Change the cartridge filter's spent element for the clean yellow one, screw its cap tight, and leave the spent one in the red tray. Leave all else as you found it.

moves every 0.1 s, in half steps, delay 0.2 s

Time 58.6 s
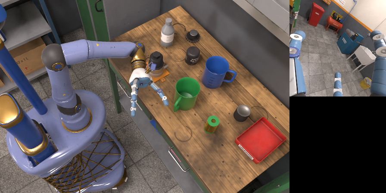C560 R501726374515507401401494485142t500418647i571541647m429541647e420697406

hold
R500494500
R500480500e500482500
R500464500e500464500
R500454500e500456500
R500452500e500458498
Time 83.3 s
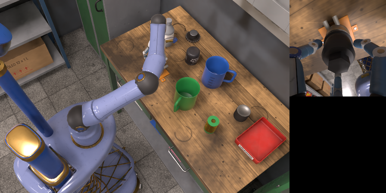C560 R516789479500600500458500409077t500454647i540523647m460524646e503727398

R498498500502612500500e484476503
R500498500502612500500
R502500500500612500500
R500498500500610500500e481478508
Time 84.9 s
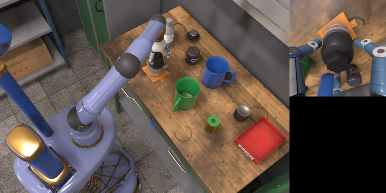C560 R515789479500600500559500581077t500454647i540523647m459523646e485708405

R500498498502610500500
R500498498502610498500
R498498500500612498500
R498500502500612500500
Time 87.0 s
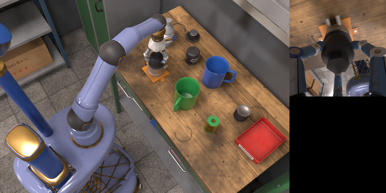C560 R516789479500600500487500401063t500461646i534519646m465522646e471702415

R500498498500390500500e521504484
R500498498498388500500
R500498498498388500500
R500498498500386500500
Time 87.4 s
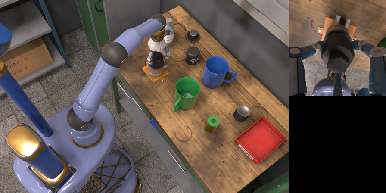C560 R515789479500600500554500416063t500461646i534519646m465521646e475703412

R500498496500388500500e523508482
R502498498498390500500i458478476m541474476
R502498498498388500500
R502498498500388500500
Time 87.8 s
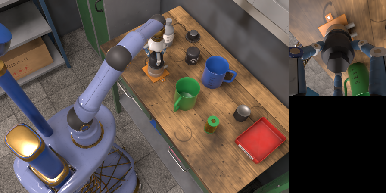C560 R515789479500600500599500484063t500461646i534519646m465522646e479705409

R502498498500388500500e525512484
R502498498498388500500
R504498498498388500500
R504500498500388500500
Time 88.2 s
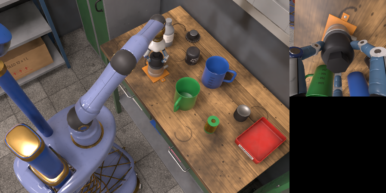C560 R515789479500600500578500563063t500461646i534519646m465521646e484707406

R504500498500388500500e527518486
R504500500498388500500
R504500500498390500500
R502500500500390500500e525520488
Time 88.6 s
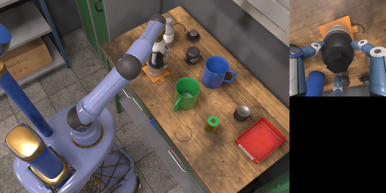C560 R515788478500600500505500600063t500461646i534519646m465521646e489710403

R502500500500388500500
R502500502500388500500
R502500502500388498500e523526492
R502500502500388500500
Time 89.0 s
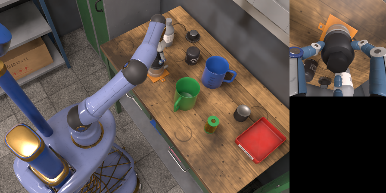C560 R515788478499600500430499571063t500461646i534519646m465521646e494714400

R500500502498388500500
R500500502498388500500
R500500502500388500500e522528494
R498500502500388500500
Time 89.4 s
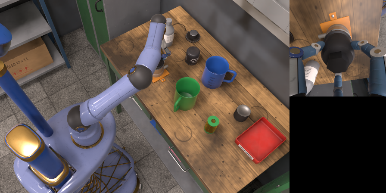C560 R515788478499600500400499506063t500461646i534519646m465521646e497719399

R498500500500388500500
R498500500500392500500e518526497
R498498500500420500500
R498498500500448500500i459478477m542473476
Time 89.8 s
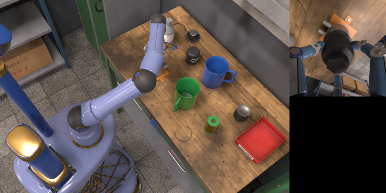C560 R516788478500600500436500423063t500461646i534519646m465521646e502726398

R498496500500460500500
R500494500500466500500
R498496500500478500500
R498498500
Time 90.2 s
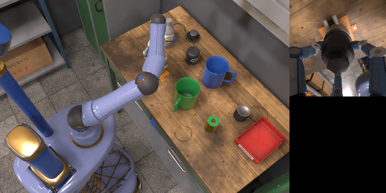C560 R515787478500600500472500404063t500461646i534519646m465521646e503727397

hold
hold
R500466500500500500500
R500430500500498500500e487480507
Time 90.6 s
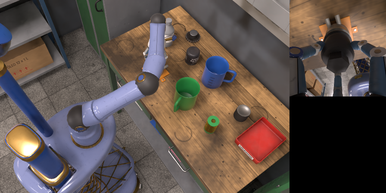C560 R515787478500600500478500402063t500461646i534519646m465521646e503727397

R494410502e485482515
R487410511498502500500e484488525
R462442531498508500500e481492540
R436478553500514500500e476494552
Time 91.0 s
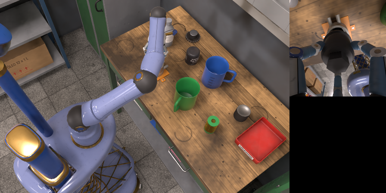C560 R515775479500600501479501402063t500461646i534519646m465521646e501724399

R421502567500516500500e473496558
R417510569500518500500e471500563
R425522562500516500500e474506556
R438538551500514500500e482514546
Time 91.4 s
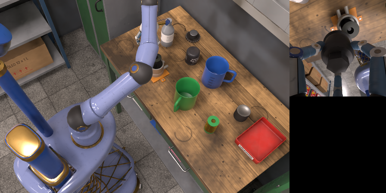C560 R503768489500600500471500404063t500461646i534519646m465521646e496723409

R459562535502508500500e496522528
R476582522502504500500e511530513
R489598509e522536502
R496606500e526540498
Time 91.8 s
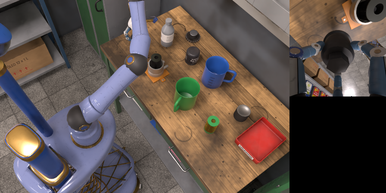C560 R490779501500600500461500408063t500461646i534519646m464521646e493728420

R500600498e524542498
R500586498
R500560500
R500532500t500526491i468482485m533478485
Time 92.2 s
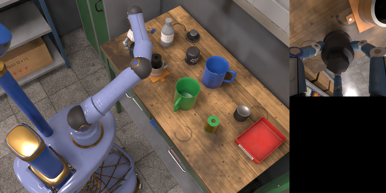C560 R489801501500600500461500408063t500461646i533519646m464521646e498736420

R500512498t500509498i488493497m512492497
Rt500499500i500500501m500500501
R500504500t500499500i501501500m499501500
Rt500499500i501501500m499501500
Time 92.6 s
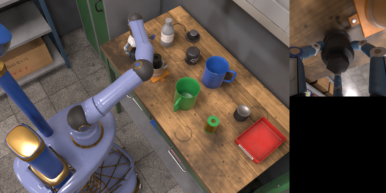C560 R489807501500600500461500408065t500460646i534519646m464521646e499737420

Rt500499500i501501500m499501500
Rt500496500i504503500m497502500
Rt500495500i505504500m496502500
Ri504503500m497501500
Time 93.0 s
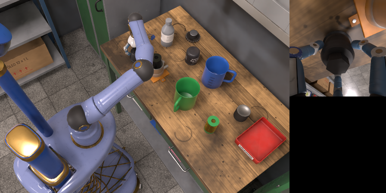C560 R489808501500600500461500408070t500457646i536521646m462523646e499738420

Ri502501500m499500500
Rt500500501
Rt500500501
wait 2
R500474500t500494500i505503500m496502500
R500446498t500497500i503501500m498501500
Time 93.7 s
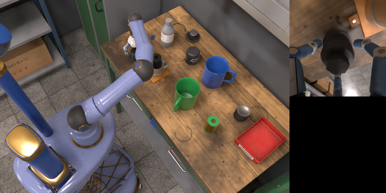C560 R489808501500600500461500408078t500453647i540523646m459524646e499738420

R502424496502502498500t500497500i503502500m497502500
R507418491506504496500t500499500e494462476
R514434479515506491500
R521458466523508486500
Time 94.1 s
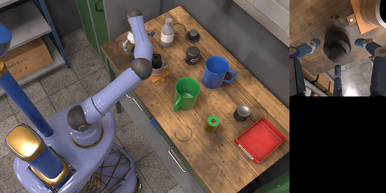C560 R489795501501600501460502408085t500449647i544525646m456525646e497731418

R525474460527510484500
R526480456529510484500
R526482456531510483500
R526480456531510481500e498470404
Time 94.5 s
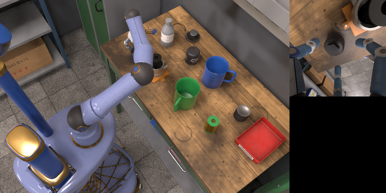C560 R494787494513598518455522413086t500449647i544526646m456526646e499721399

R526482456531510481500
R528482456531510481500
R528482456531512481500
R527484458531512481500e482482421
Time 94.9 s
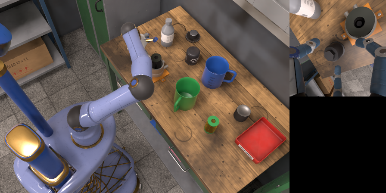C560 R500782485528588538454547425086t500449647i544526646m456526646e497714379

R527486460529510484500
R527488462529510484500
R526498474525508486500
R523510486519506488500
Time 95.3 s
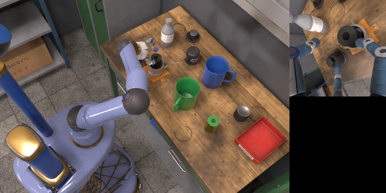C560 R506779476543573553456568442086t500449647i544526646m456526646e492712364

R524526502511504493500
R523536514506502496500
R524542524
R522544526
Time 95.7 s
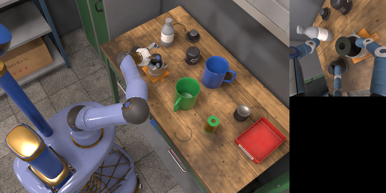C560 R511781474550563560459578452086t500449647i544526646m456526646e494714361

R518538521e528534526
R513526513
R506512505
hold
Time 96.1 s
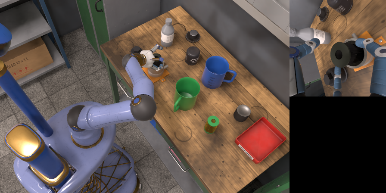C560 R516790479550562560460578453086t500449647i544526646m456526646e501722368

hold
R500500500
Rt500503500i497498500m502498500
R500494500t500505500i496497500m504497500
R498488500t500507500i493496500m507496500
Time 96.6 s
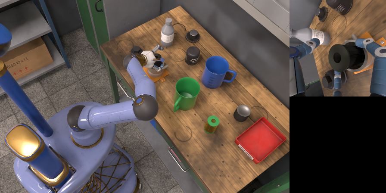C560 R517791480551562560460578453086t500449647i544526646m456526646e502723368

R498490500t500511500i490494500m510494500
R500496500t500512500i490494500m510494500
Rt500502500i497498500m503498500
Rt500505499i494496499m507496499
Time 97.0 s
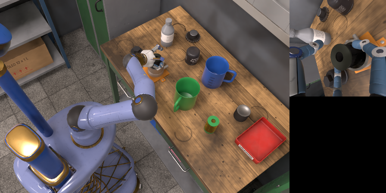C560 R516790480551562560460578453063t500461647i534520646m465520646e501721368

Rt500507498i489494497m511494497
Rt500509498i487493497m513493497
hold
Rm511496497
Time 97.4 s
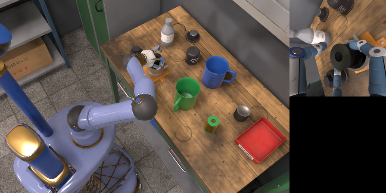C560 R516790480551562560460578453054t500468645i533517646m467517646e501721368

hold
R500496500
R500480500
R500460500
R502436500e473466486
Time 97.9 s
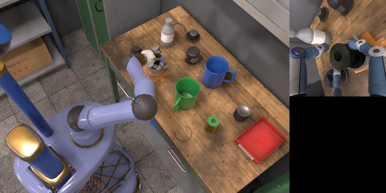C560 R516789480551562560460578453052t500470645i533516646m468516646e501721368

R502418500e466462481
R502412500e462460479
R506414496500502500500i489497497e464468479
R524430478500506500500e473480470
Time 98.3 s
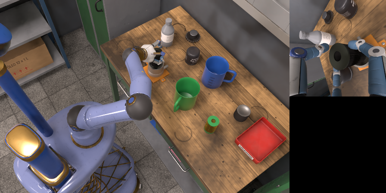C560 R517777480551562560460578453052t500470645i532515646m467515646e495714365

R545450458500510500500e481492459
R565466441500514500500e486502451
R575476432500518500500e486508449
R578480427502518500500e488510451
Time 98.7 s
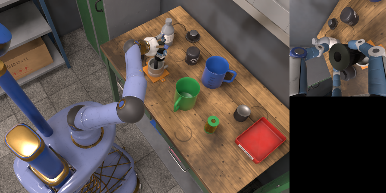C560 R523761473554562557457578455051t500470645i533514646m467515646e488710356

R578482427500518498500e488510455
R580484427500518500500e489510461
R578486427500520500500e489510467
R578488427500520498500e492510471
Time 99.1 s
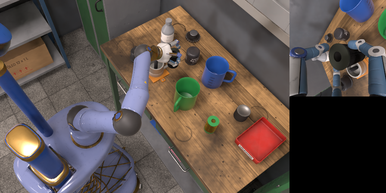C560 R540757458561562550452578461051t500470645i533514646m467515646e486712346

R578492427500518498500e494512474
R580496427500518500500e496512478
R578498427500518500500e499512484
R576500428498520500500e503512486
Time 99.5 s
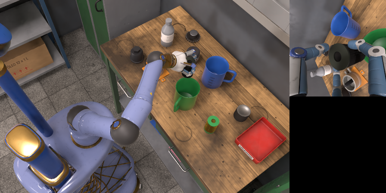C560 R558755442567562542447579468051t500470645i533514646m467515646e484715340

R576502428498520498500e505514490
R579506429500518498500e507516491
R577508430500518498500e509518493
R577512430500518500500e514518497
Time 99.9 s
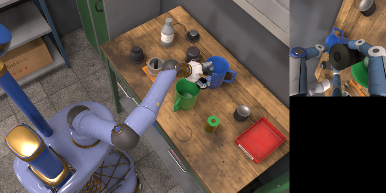C560 R572755428571562533443578474051t500470645i533514646m467515646e485718337

R577514430500518500500e516518499
R577518430500518498500e520522502
R577520430500520498500e520524504
R577522432500520498500e525526508
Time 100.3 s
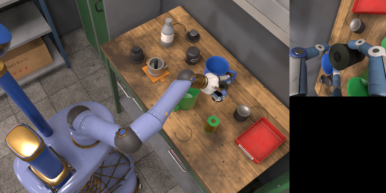C560 R589758412574563524440578482051t500470645i533514646m467515646e488722336

R575524432500518498500e527530510
R575528432498518498500e529534514
R577530432498518498500
R577532432500518498500
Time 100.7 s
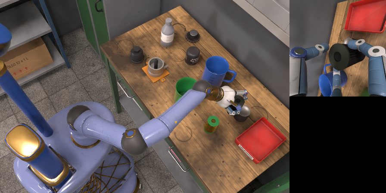C560 R606763396577562514438578490051t500470645i533514646m467515646e493728337

R575534434500518498500
R571538438500516498500e534546529
R562546447500514498500e532550527
R539558465500510498500e521540516
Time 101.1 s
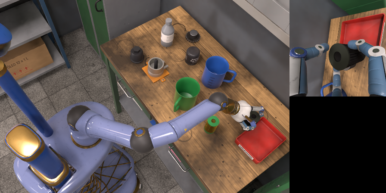C560 R624771379578562502438578499051t500470645i533514646m467515646e502739344

R517562487e512532503
R504540498498502498500e506520498
R500514500
hold
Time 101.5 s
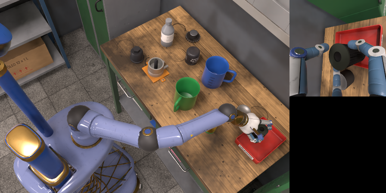C560 R632784372578562498438578502051t500470645i533514646m467515646e506746346

hold
R500498502
hold
R500498502
R500498502
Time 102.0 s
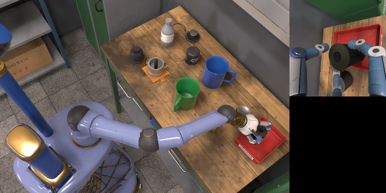C560 R632784372578562497438578502051t500470645i533514646m467515646e506746346

R500498502
hold
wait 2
R500522500
R500544500
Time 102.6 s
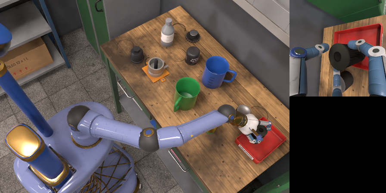C560 R632784372578562497438578502051t500470645i533514646m467515646e506746346

R500558500
R498558500
R498544500
R500524500e502518496
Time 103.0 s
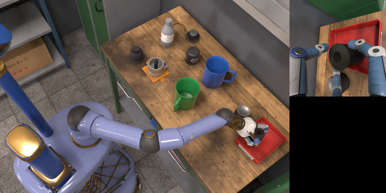C560 R632795372578562497438578502051t500470645i533514646m467515646e506750345

R500510500t500496501i494500499m507500499
Rt500489501i501505500m499504500
R498500500t500485502i507508501m494508501
Rt500488501i507508501m493508501
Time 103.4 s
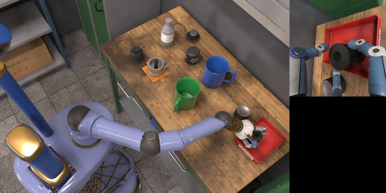C560 R632798372578562497438579502055t500466646i534515646m467515646e507752345

Ri506507501m493506501
Ri503503500m497502500
Ri501500500
hold
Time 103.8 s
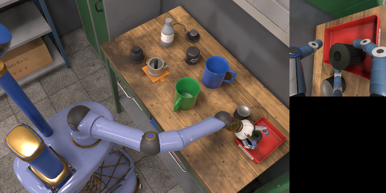C560 R632799372578562497438578502076t500455647i540523647m460523647e507752344

hold
Ri499500500
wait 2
R500500498
hold
R500500500
hold
R496498500t500497500i502501500m498501500
R478490500t500493500i506503500m494503500
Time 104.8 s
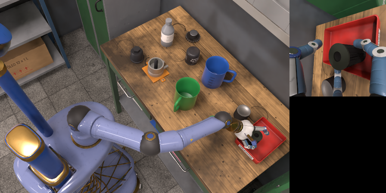C560 R632799372578562497438578502076t500454646i540523647m460523647e507752344

R458474501
R448448500
R448430504e463446467
R437440513502498500500e459450463
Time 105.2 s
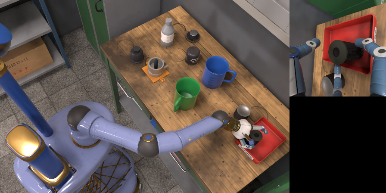C560 R626795372579562497438579502087t500448647i545526647m455526647e502745339

R422464522502496500500e453452460
R408484530500494498500e451458460
R400498534500492498500e451464462
R399504536500492500500e453470464
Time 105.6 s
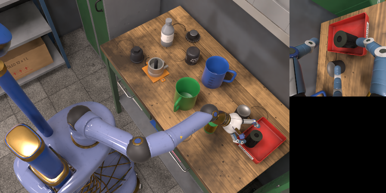C560 R613785375579561498439579502089t500447646i546526647m454526647e495737333

R399504536500492500500e455474470
R397504538500492498500e458476473
R401504536502492498500e460480477
R420504529502494500500e470486482
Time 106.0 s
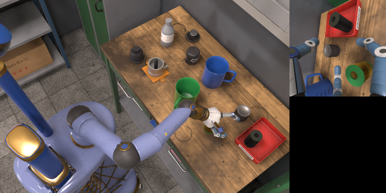C560 R592784383581559502441581498089t500447646i546526647m454526647e485731325

R443504521500496500500e481490489
R471500512e490492497
R490500505e496496500
hold
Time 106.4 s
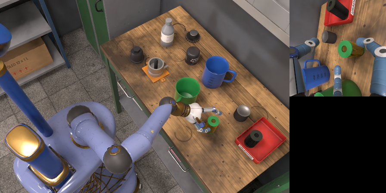C560 R574785390582557506443582496089t500447646i546526647m454526647e478727321

R500500500
R500502500t500503500i498499500m503499500
R506508502t500505500i496498500m504498500
R514516503t500505500m504498500
R524530504t500501500i499500500m501499500
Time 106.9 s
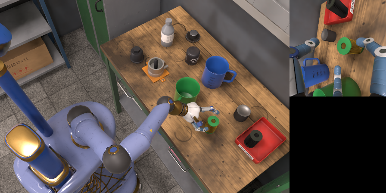C560 R573785390582558506443582496088t500448647i546526647m455526647e478727321

R530538504t500504499i495497499m506497499e530534504
R532542503t500501500i498499500m502499500e532540503
R532542503t500504500i496497500m504498500e529536506
R526534504t500499500i501500500m499501500e523528508
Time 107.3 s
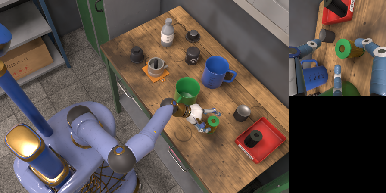C560 R579792390581558506442582496077t500453646i541524647m460523646e484734323

R518522503t500499500e514520503
R508510501i501501500m498501500
hold
hold
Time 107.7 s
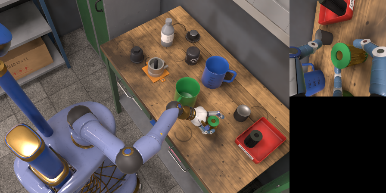C560 R584798391581558506442582496076t500454646i540523647m460523646e488738324

hold
R500498498t500502500i497498500m503498500
R500496498t500506500i493496499m507496499
Rt500505500i496498500m504498500
Rt500508500i496498500m504498500
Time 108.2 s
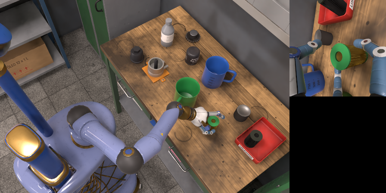C560 R584799391582558506443582496077t500454646i540523647m460523646e488738324

Rt500505500i496498500m504498500
Rt500504500m504498500
Rt500504500i496497500m500500501
Rt500502500m503498500
